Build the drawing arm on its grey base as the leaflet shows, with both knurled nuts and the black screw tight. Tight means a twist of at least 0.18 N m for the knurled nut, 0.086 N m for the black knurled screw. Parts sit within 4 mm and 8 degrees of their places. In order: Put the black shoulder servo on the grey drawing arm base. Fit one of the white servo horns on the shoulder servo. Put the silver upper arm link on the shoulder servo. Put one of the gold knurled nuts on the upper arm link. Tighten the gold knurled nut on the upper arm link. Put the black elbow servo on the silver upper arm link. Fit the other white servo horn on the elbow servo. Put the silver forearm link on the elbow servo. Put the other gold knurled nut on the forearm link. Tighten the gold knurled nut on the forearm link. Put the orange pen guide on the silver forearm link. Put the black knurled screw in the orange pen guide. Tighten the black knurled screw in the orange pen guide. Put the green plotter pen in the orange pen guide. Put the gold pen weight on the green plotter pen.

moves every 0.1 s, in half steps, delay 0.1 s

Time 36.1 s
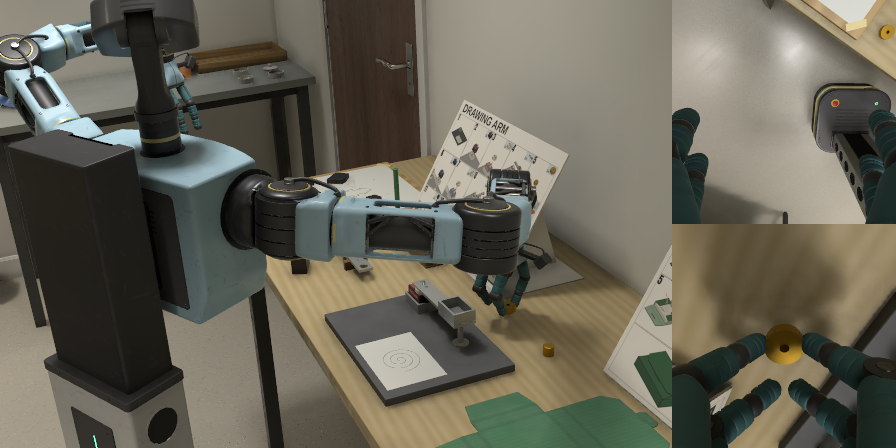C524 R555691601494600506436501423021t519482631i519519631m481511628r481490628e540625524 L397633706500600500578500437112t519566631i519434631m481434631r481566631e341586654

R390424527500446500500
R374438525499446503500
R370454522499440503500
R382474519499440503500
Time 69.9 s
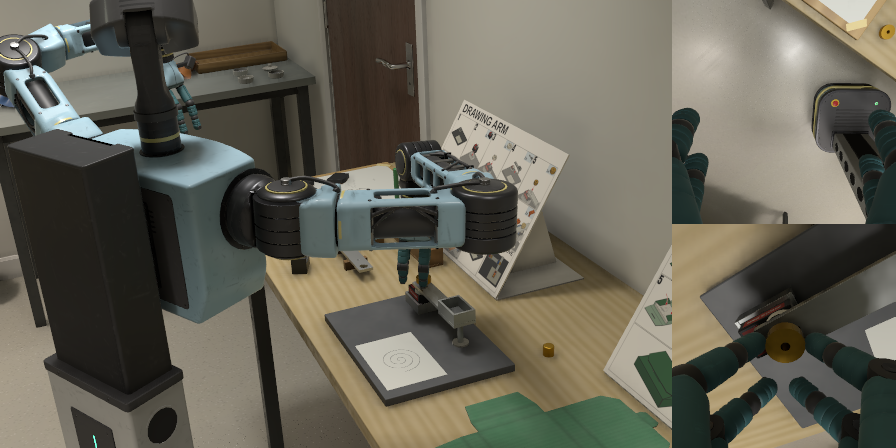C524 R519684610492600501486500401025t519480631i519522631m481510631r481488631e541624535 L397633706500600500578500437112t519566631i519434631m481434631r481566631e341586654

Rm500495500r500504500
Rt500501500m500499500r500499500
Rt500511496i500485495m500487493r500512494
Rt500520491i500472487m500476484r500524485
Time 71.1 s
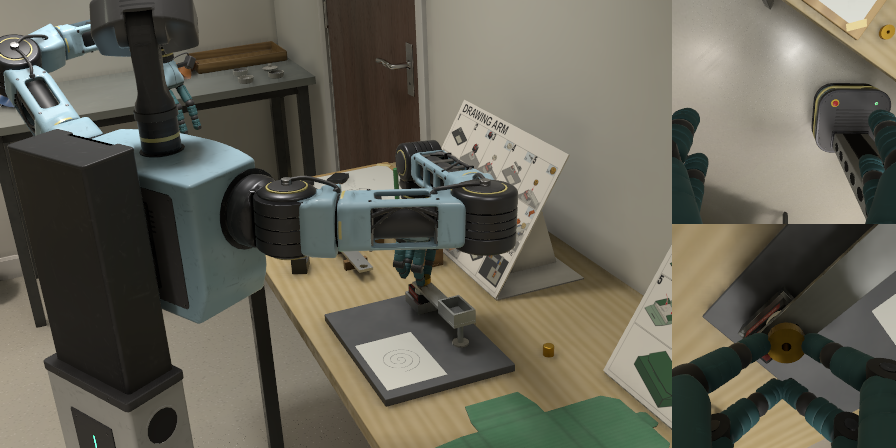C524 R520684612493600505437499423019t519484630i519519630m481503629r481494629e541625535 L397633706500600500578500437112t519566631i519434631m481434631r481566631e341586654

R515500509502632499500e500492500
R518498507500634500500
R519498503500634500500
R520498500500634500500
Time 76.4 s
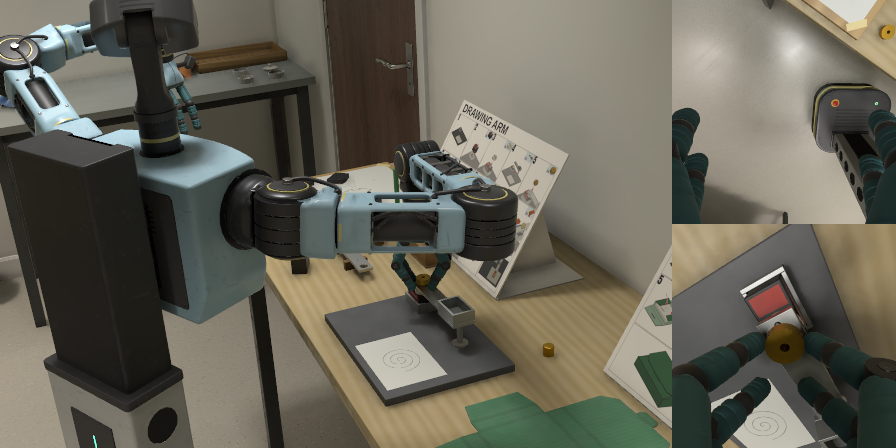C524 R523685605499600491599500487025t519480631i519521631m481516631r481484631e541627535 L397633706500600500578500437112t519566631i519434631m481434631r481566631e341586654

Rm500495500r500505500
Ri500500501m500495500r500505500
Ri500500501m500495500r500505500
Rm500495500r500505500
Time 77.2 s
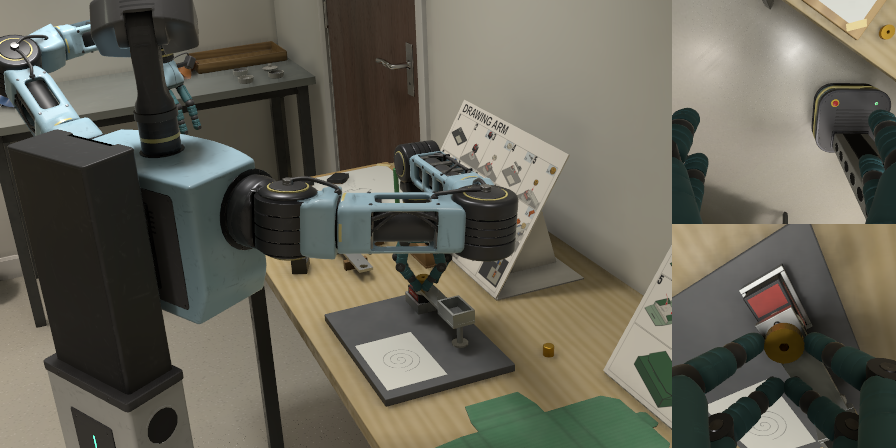C524 R523685605499600491599500487024t519480631i519520631m481507631r481493631e541627535 L397633706500600500578500437112t519566631i519434631m481434631r481566631e341586654

Rt500522490i500465482m500470479r500530479
Rt500524488i500464479m500469476r500532476
Rm500469477
hold
Ri500464479r500531477
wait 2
R497498497500522500500
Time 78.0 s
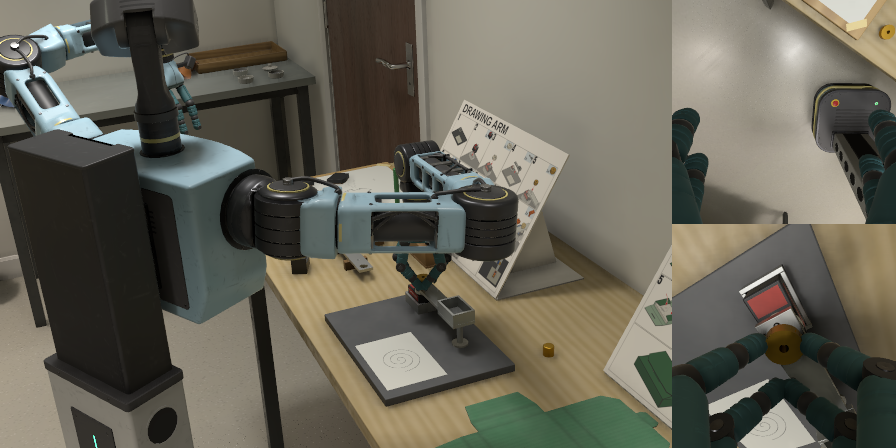C524 R523685605499600491599500487019t519482630i519518631m481505630r481495630e541627535 L397633706500600500578500437112t519566631i519434631m481434631r481566631e341586654

R495498498502542499500e500494500
R491498499503558501500
R490498498501558502500
R492500497501542502500
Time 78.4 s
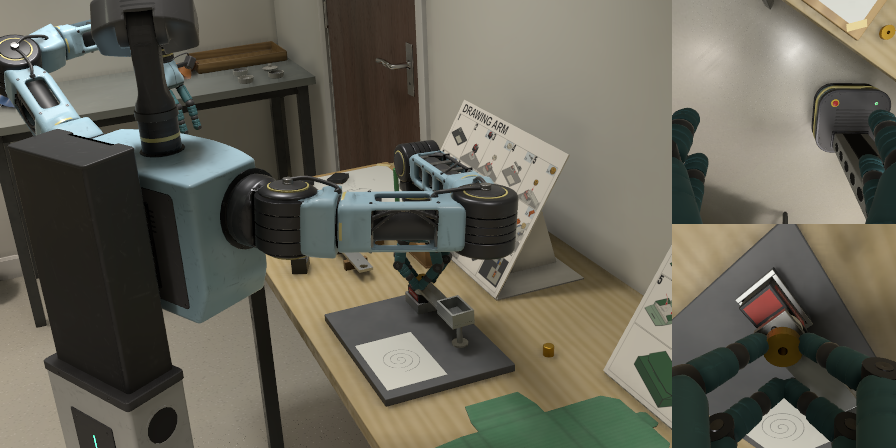C524 R522685606497600492593500463017t519483629i519516630m481505630r481495630e541626535 L397633707500600500578500437112t519566631i519434631m481434631r481566631e341586654

R496500495
hold
hold
hold
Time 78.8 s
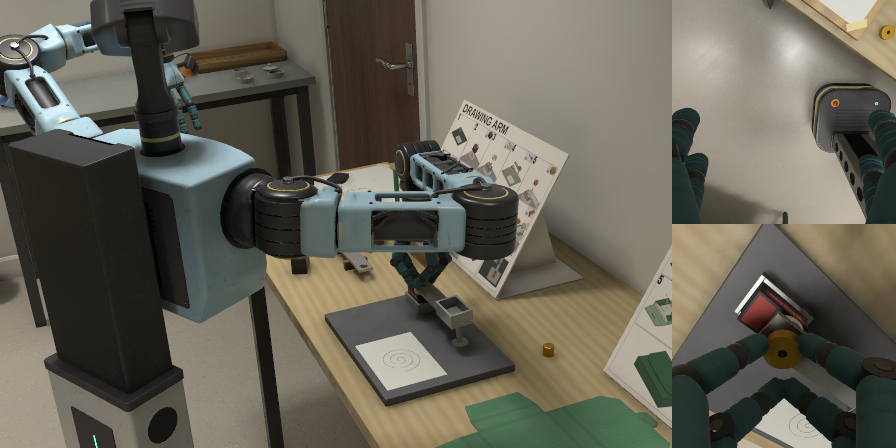C524 R522684606496600493587500451018t519482629i519517630m481505630r481495630e541627535 L397633706500600500578500437112t519566631i519434631m481434631r481566631e341586654

Rt500512496i500481492m500483490r500517490
Rt500499500i500500501m500499500r500499500
Rt500498500i500502500m500502500r500498500
Rt500496500i500504500m500504500r500496500
Rt500494500i500506499m500512500r500489500
Rt500493501i500507500m500515501r500486501
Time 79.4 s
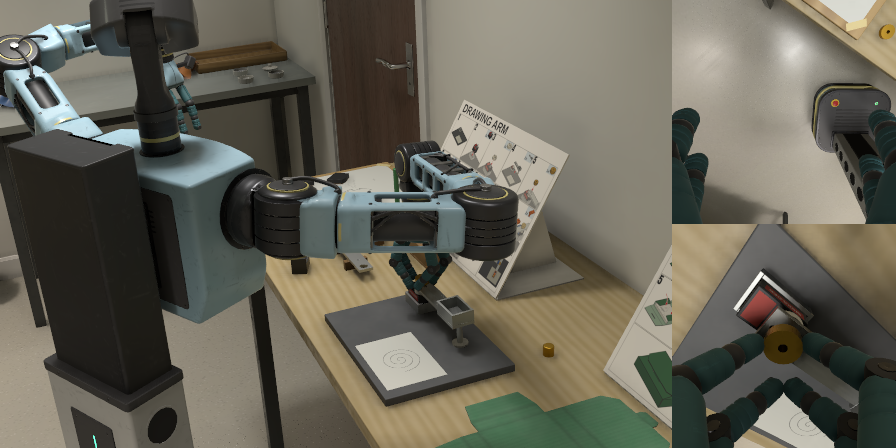C524 R521685605496600493587500451027t519478630i519521631m481510630r481490630e541627534 L397633706500600500578500437112t519566631i519434631m481434631r481566631e341586654

Rt500497501i500504500m500513501r500487501
Rt500502501i500500501
Ri500499500m500504500
Rt500502500
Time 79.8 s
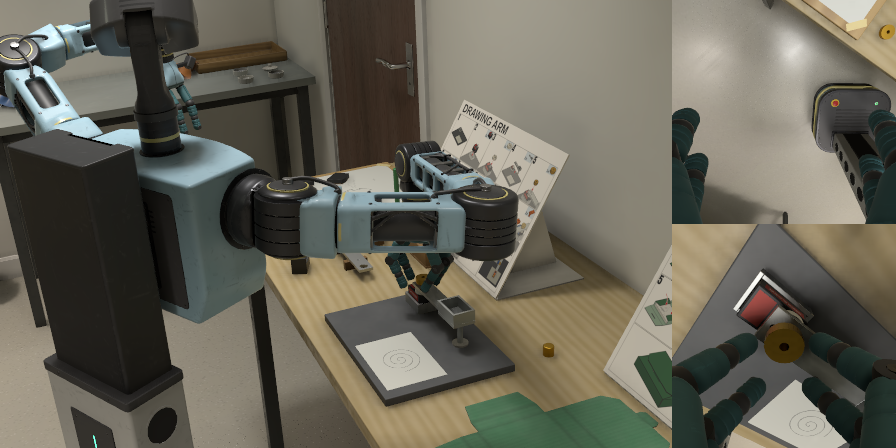C524 R521685605496600493587500451031t519477631i519524631m481523631r481477631e541627534 L397633706500600500578500437112t519566631i519434631m481434631r481566631e341586654

hold
hold
R507500495500456500500
R512500493500418500500
R510500494500424500500
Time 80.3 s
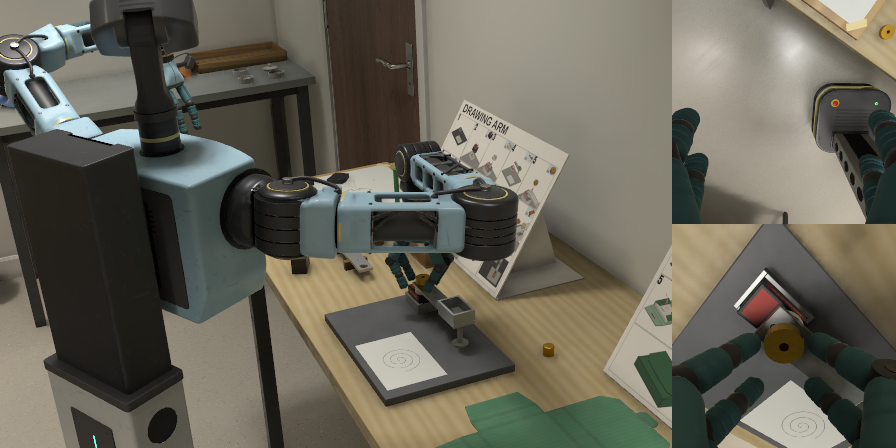C524 R523685605498600492598500478031t519477631i519524631m481523631r481477631e541627534 L397633706500600500578500437112t519566631i519434631m481434631r481566631e341586654

hold
hold
hold
hold
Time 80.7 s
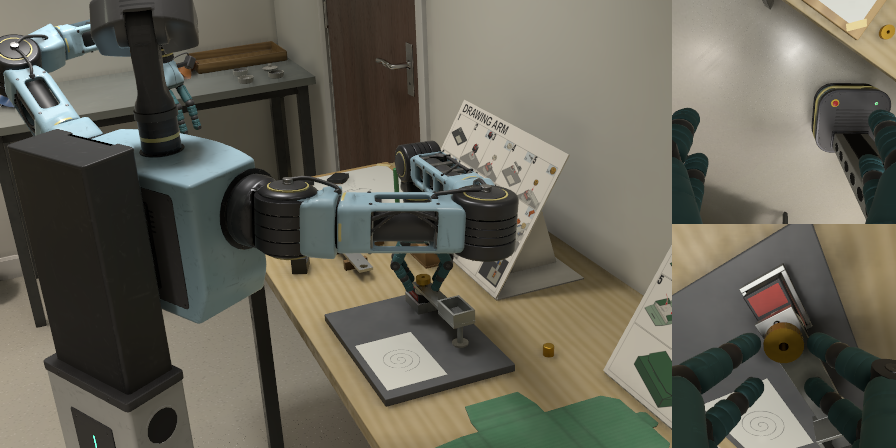C524 R523685605499600492599500488030t519477631i519524631m481523631r481477631e541627534 L397633706500600500578500437112t519566631i519434631m481434631r481566631e341586654

R499498498500500500500t500504500i500496500m500495500r500506500
hold
Rt500504500i500496500m500495500
Rt500504500i500496500m500495500r500506500
Rt500499500i500501500m500495500r500506500
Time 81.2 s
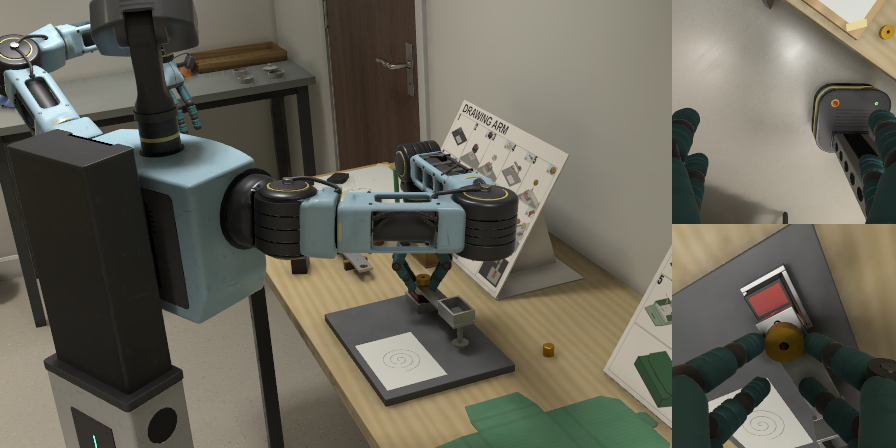C524 R523685605499600492599500489024t519480631i519521631m481518631r481483631e541627534 L397633706500600500578500437112t519566631i519434631m481434631r481566631e341586654

Ri500501500m500495500r500506500
Rm500495500r500506500
Rm500495500r500506500
Rm500495500r500506500
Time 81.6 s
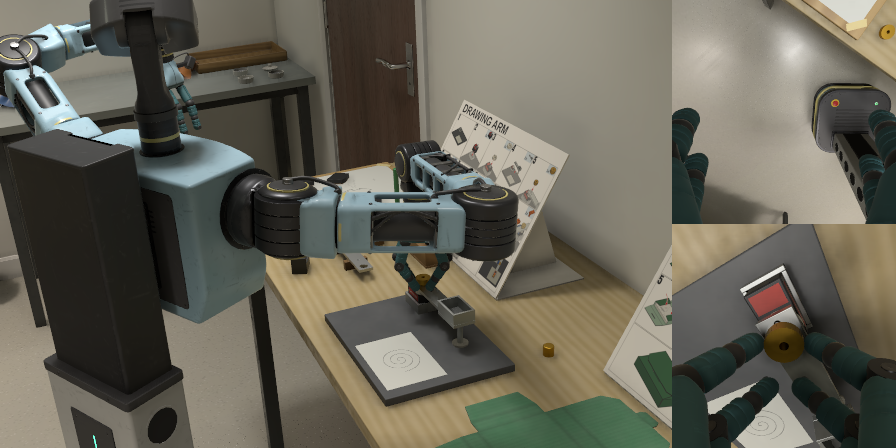C524 R523685605499600492599500488026t519479631i519521631m481511631r481491631e541627534 L397633706500600500578500437112t519566631i519434631m481434631r481566631e341586654

Rm500495500r500506500
Rm500495500
Rm500495500
Rt500505499i500492498m500493497r500508496
Rt500515495i500477491m500480488r500522487
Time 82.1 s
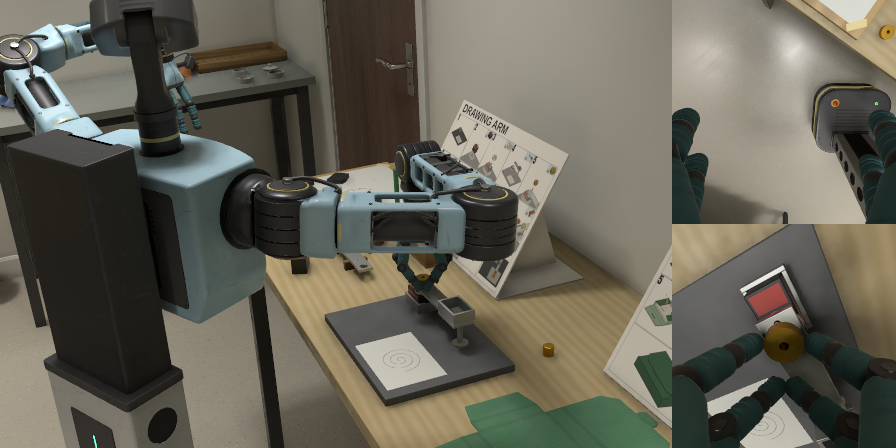C524 R523685605499600492599500488025t519480631i519521631m481507632r481494632e541627534 L397633706500600500578500437112t519566631i519434631m481434631r481566631e341586654

Rt500501500i500499500m500497499r500503499
Rt500509497i500486495m500484492r500516492
Rt500518492i500473487m500472482r500528481
Rt500524488i500465480m500465474r500536473
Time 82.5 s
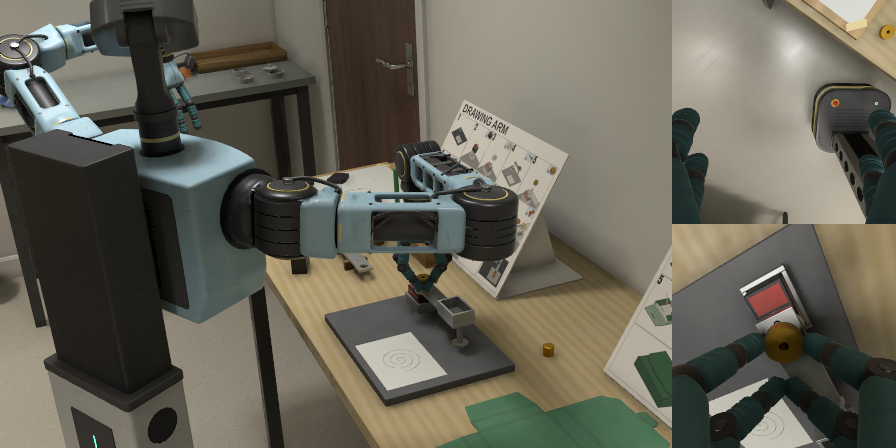C524 R523685605499600492599500489021t519481630i519519631m481506631r481495631e541627534 L397633706500600500578500437112t519566631i519434631m481434631r481566631e341586654

Rt500522489i500465480r500535473
hold
hold
R499498498500512500500
R497498497500524500500
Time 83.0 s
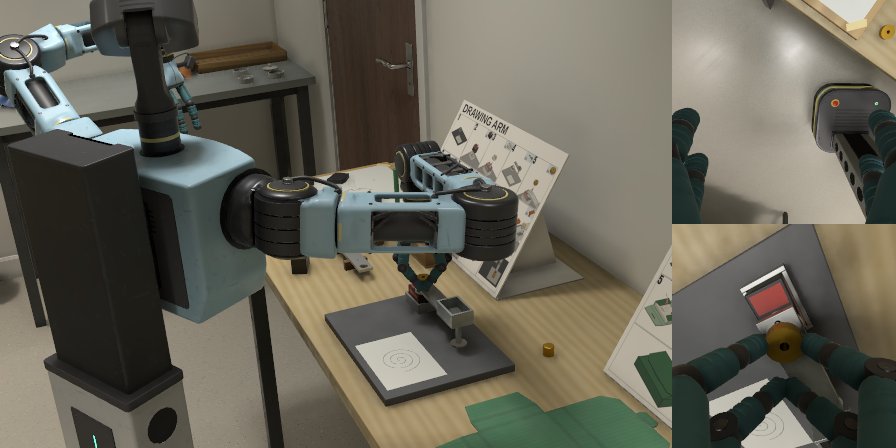C524 R523685605499600491599500488019t519483630i519518630m481506631r481496631e541627535 L397633706500600500578500437112t519566631i519434631m481434631r481566631e341586654

R495498498500532500500
R495500498502532499500
R497500499502522499500
R497498499500512500500
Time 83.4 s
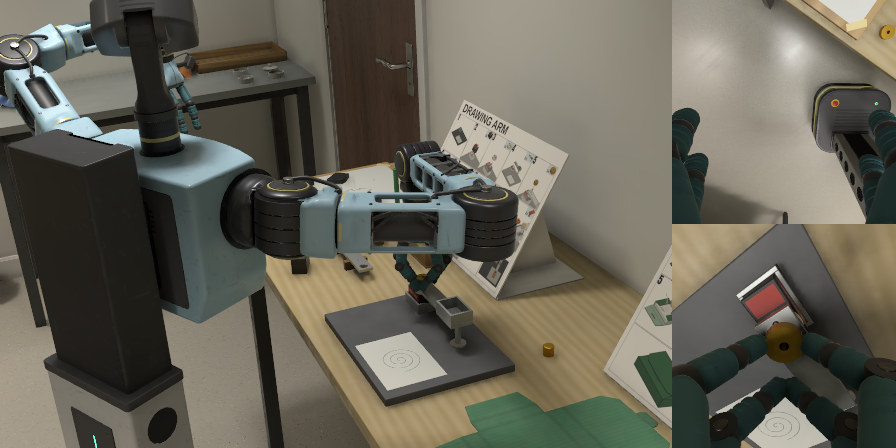C524 R522685605498600492596500470020t518482630i519518630m481506631r481496631e541627534 L397633706500600500578500437112t519566631i519434631m481434631r481566631e341586654

R499498498
hold
hold
R497498499500510500500e501494502
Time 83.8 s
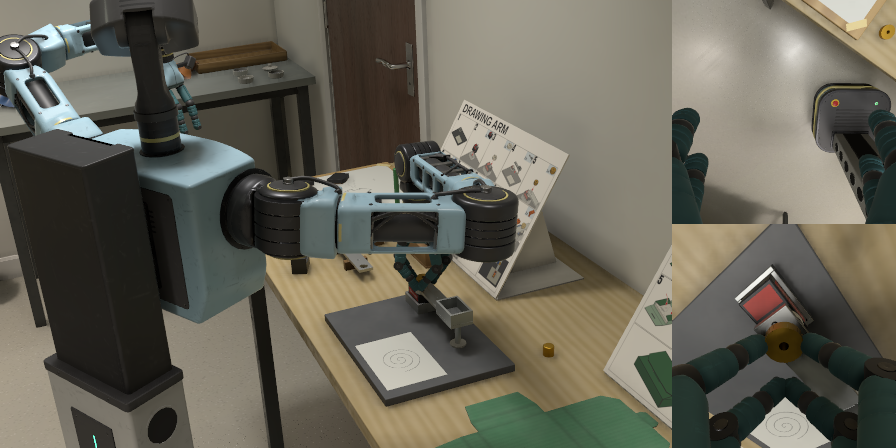C524 R522685605497600492595500469020t518482630i519518630m481506631r481496631e541627535 L397633706500600500578500437112t519566631i519434631m481434631r481566631e341586654

R497498499500520500500e501494502
hold
R497500499502510499500
hold
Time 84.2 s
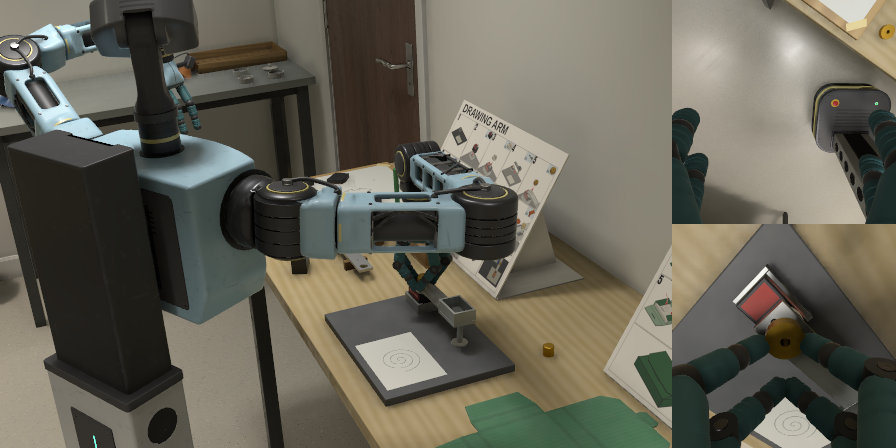C524 R522685605497600492592500461018t518483629i519518630m481506631r481496631e541626535 L397633706500600500578500437112t519566631i519434631m481434631r481566631e341586654

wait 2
R500498500t500510496i500481492m500481489r500519489
Rt500499500i500499500m500501500r500501500
Rt500498500i500502500m500502500r500498500
Rt500496500i500504500m500504500r500496500
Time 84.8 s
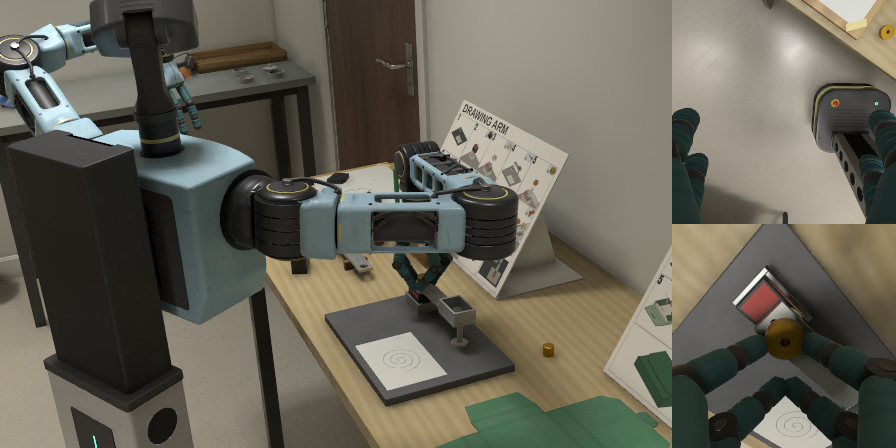C524 R522685605497600492592500460023t518481629i519521631m481508631r481494632e541626534 L397633706500600500578500437112t519566631i519434631m481434631r481566631e341586654

Rt500491501i500508500m500513500r500486500
R499500498t500489502i500509500m500516500r500482500
Ri500504500
Rt500499501i500499500
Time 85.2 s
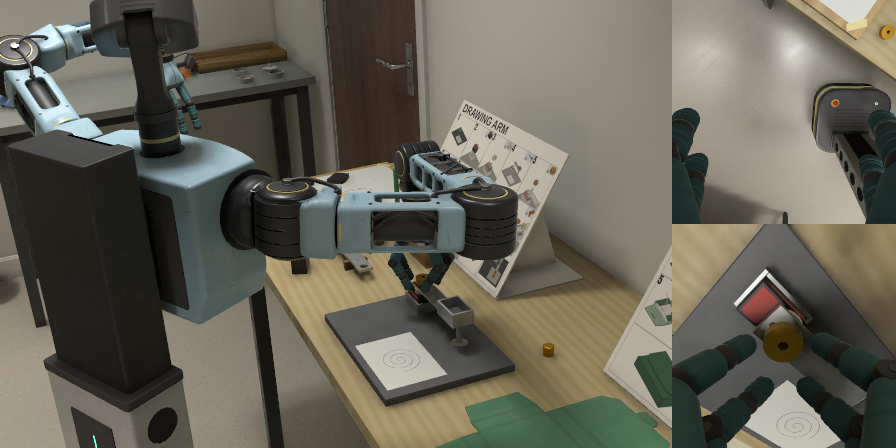C524 R522685605497600492592500460041t518471631i519528631m481522631r481479632e541626535 L397633706500600500578500437112t519566631i519434631m481434631r481566631e341586654

Rt500504500
hold
Rm500501500
hold
hold
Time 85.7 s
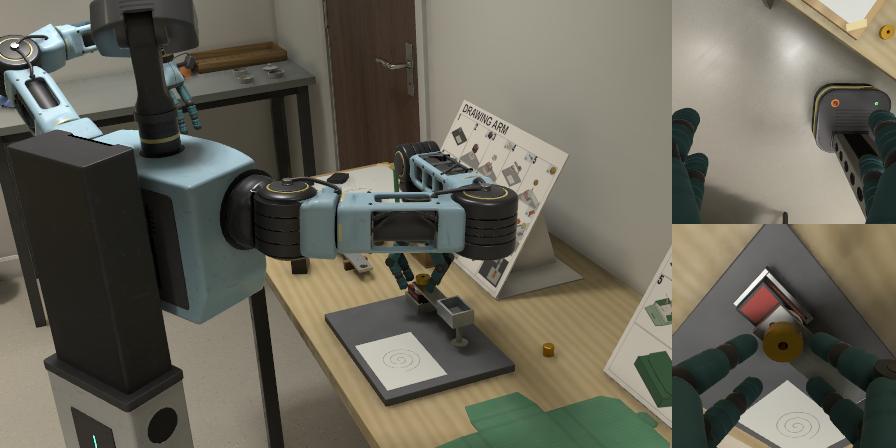C524 R522685605497600492592500460034t518475631i519525631m481525631r481476632e541626534 L397633706500600500578500437112t519566631i519434631m481434631r481566631e341586654

R497476499t501496500i500504500m500504500r500495499
R492454506500498500500
R469448528502496499500r500496500
R443458554502490499500t500499500
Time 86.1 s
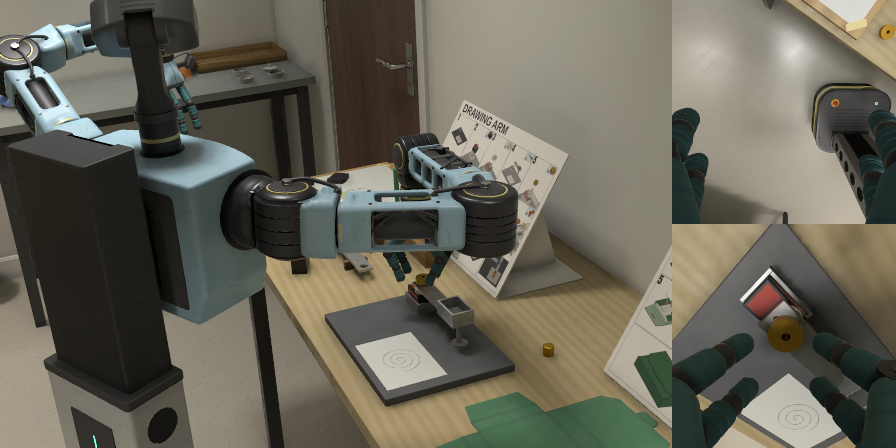C524 R519678608497600493592500462041t519471631i519529631m481528631r481471631e541625537 L397633706500600500578500437112t519566631i519434631m481434631r481566631e341586654

R418474578502486499500
R404488592504482500500e481492619
R398502599506478500500
R397510602508476499500
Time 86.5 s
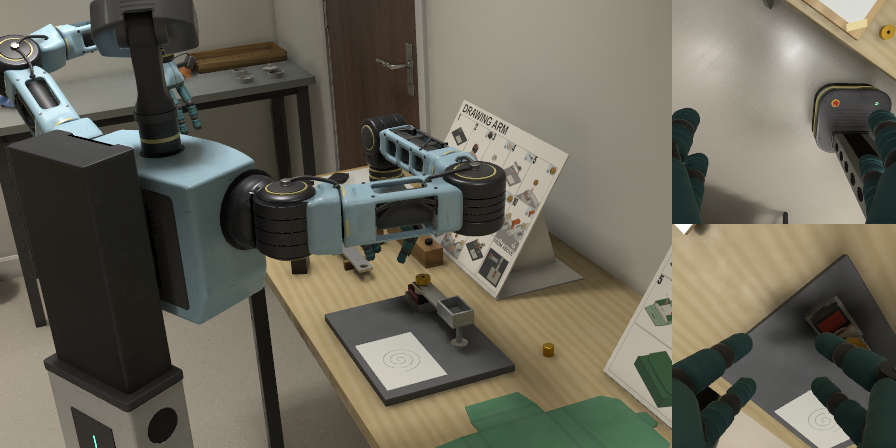C524 R504676622499600494596500471042t519471631i519529631m481529631r481471631e538624557 L397633706500600500578500437112t519566631i519434631m481434631r481566631e341586654

R397514602508476499500
R397516602506478500500
R397518602507482501500
R397518602507486501500e415508603
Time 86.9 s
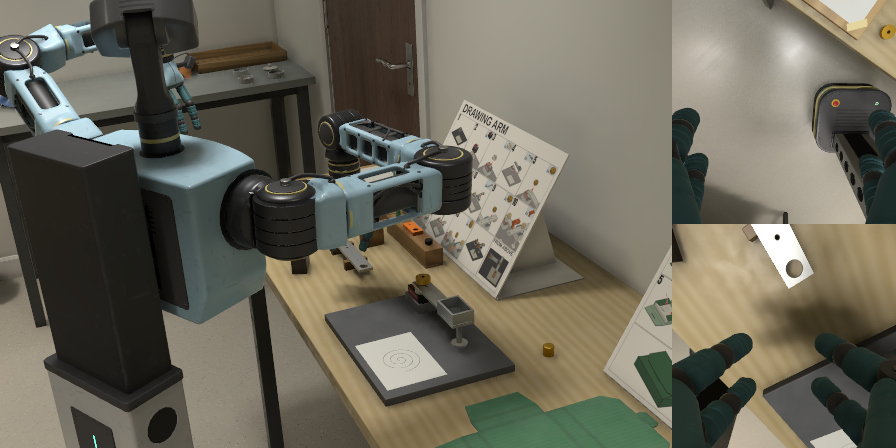C524 R484679644500600497599500485042t519471631i519529631m481529631r481471631e527626578 L397633706500600500578500437112t519566631i519434631m481434631r481566631e341586654

R397520602507488501500e404506597
R402522598506490500500e395502590
R415528586506492500500
R431532568506494500500
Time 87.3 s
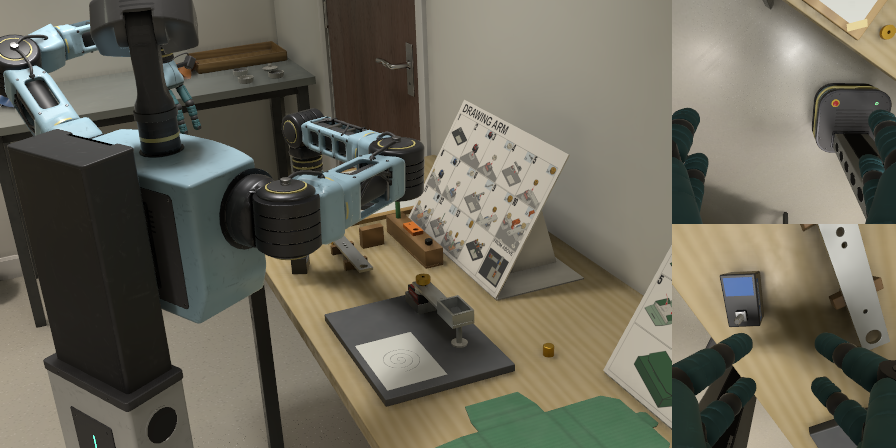C524 R467683661500600498600500491042t519471631i519529631m481529631r481471631e509626595 L397633707500600500578500437112t519566631i519434631m481434631r481566631e341586654

R459524541
R484512518504498500500
hold
R501500497
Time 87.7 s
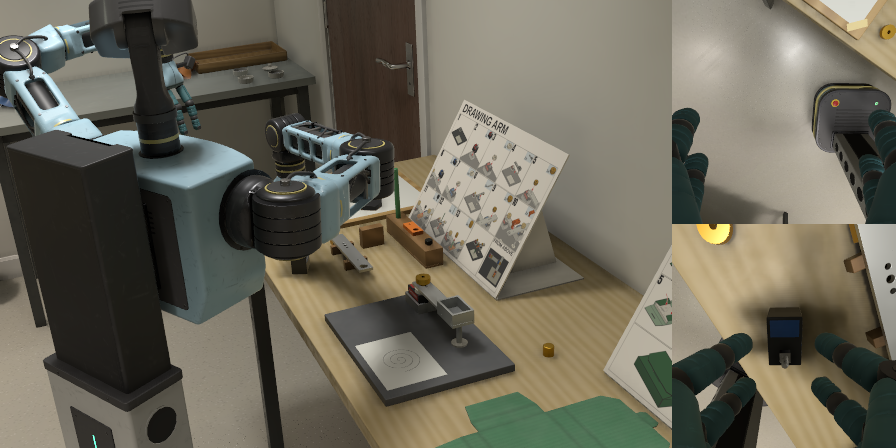C524 R463686665500600499600500492042t519471631i519529631m481529631r481471631e502628598 L397633706500600500578500437112t519566631i519434631m481434631r481566631e341586654

hold
R499502498
R502516499
R502532499502498499500
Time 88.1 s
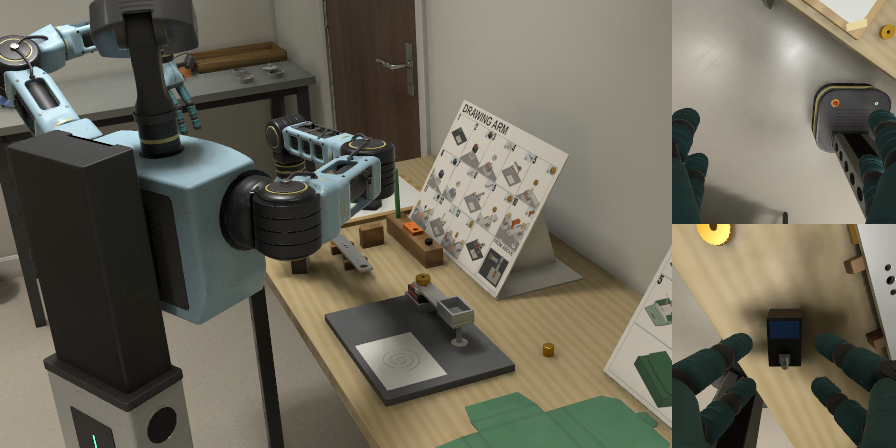C524 R463687665500600500600500492042t519471631i519529631m481529631r481471631e502628598 L397633706500600500578500437112t519566631i519434631m481434631r481566631e341586654

R502542499
R501544497
R501536497
R501528497
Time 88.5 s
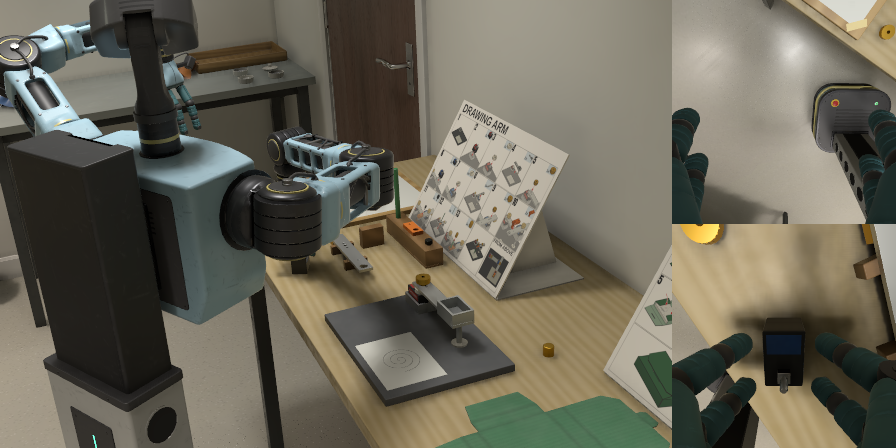C524 R463694665500600500600500493042t519471631i519529631m481529631r481471631e501632598 L397633706500600500578500437112t519566631i519434631m481434631r481566631e341586654

R501516497
hold
hold
Rt500506500i500495500m500495500r500505500
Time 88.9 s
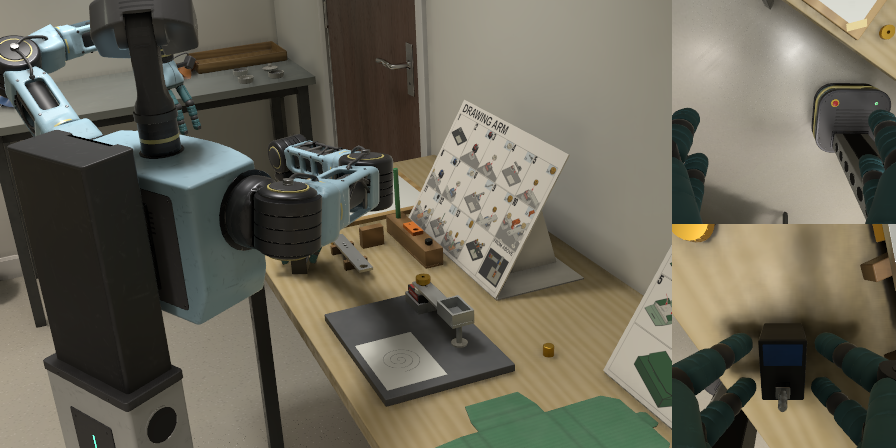C524 R463697665500600500600500493041t519471631i519529631m481529631r481471631e501633598 L397633706500600500578500437112t519566631i519434631m481434631r481566631e341586654

Rt500510500i500490500
Rt500505500i500495500m500495500r500506500
Rt500505500i500496500m500495500r500506500
Rt500499500i500501500m500495500r500506500
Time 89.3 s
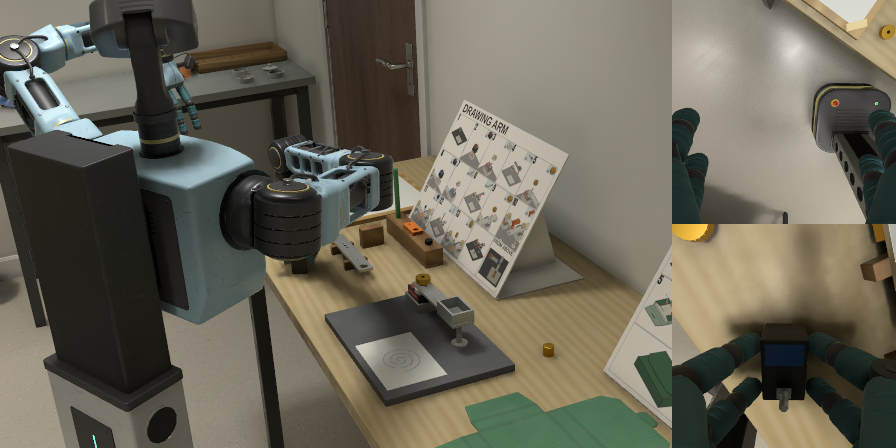C524 R463697665500600500600500493030t519478631i519524631m481523631r481476631e501633598 L397633706500600500578500437112t519566631i519434631m481434631r481566631e341586654

Rt500506499i500491498m500492498r500508498
Rt500512496i500481494m500483494r500517494
Rt500517494i500474490m500476490r500524490
Rt500515494i500476490r500522490
Rt500514495i500477491m500479491r500521491
Rr500520492
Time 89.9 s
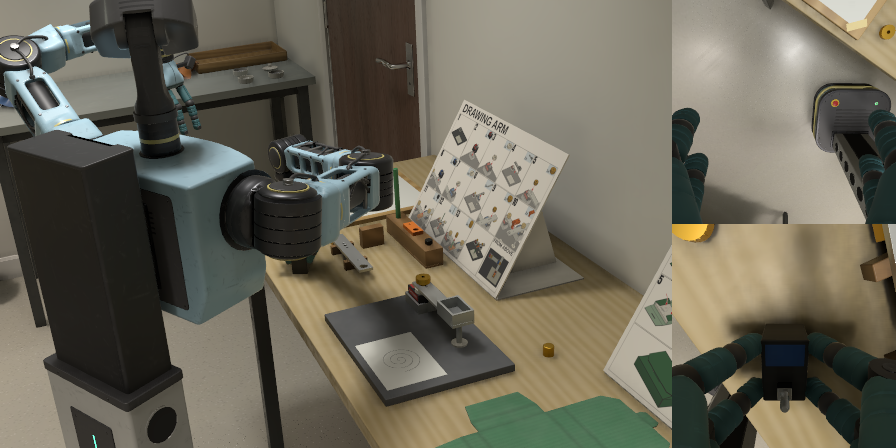C524 R463697665500600500600500493026t519480630i519522631m481521631r481479631e501633598 L397633706500600500578500437112t519566631i519434631m481434631r481566631e341586654

Rr500521492
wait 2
R510478487500498500500i500476490m500478491
R521456474502496499500
R546444448502490499500e570470464
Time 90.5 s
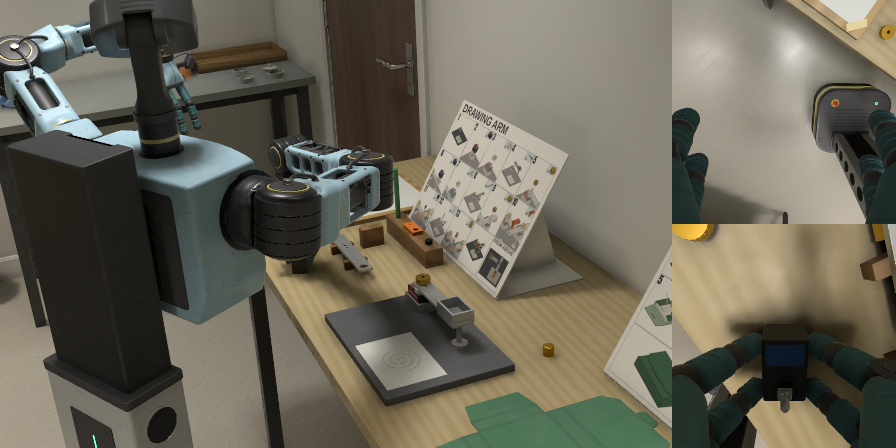C524 R465693664500600501600500494026t519480630i519522631m481521631r481479631e504632597 L397633707500600500578500437112t519566631i519434631m481434631r481566631e341586654

R566444425500484500500e590472445
R582448405500478500500e603472424
R589452397500476500500e600476412
R591454392498476501500e592480403
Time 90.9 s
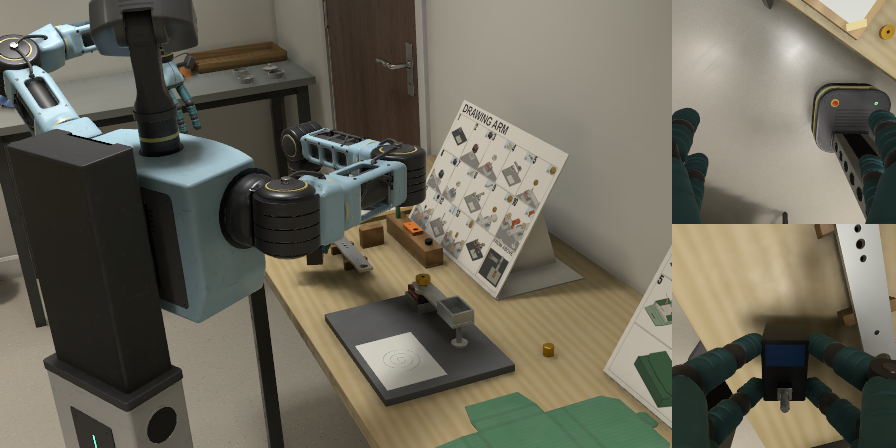C524 R478684649500600503600500506026t519480630i519522631m481521631r481479631e521627584 L397633706500600500578500437112t519566631i519434631m481434631r481566631e341586654

R590456388497478499500e580480397
R589458387497478499500e573482385
R588460385497478499500e561482381
R588460385497478499500e551484372
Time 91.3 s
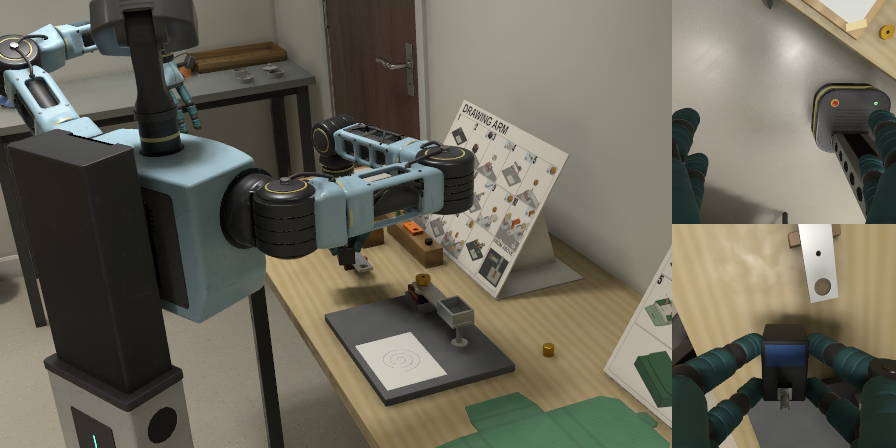C524 R494677630500600503598499520026t519480630i519522631m481521631r481479631e536624564 L397633706500600500578500437112t519566631i519434631m481434631r481566631e341586654

R588462385497480499500e539486366
R590468384497482499500e525490359
R590474384498484501500e511492356
R592480383498488501500e497496354
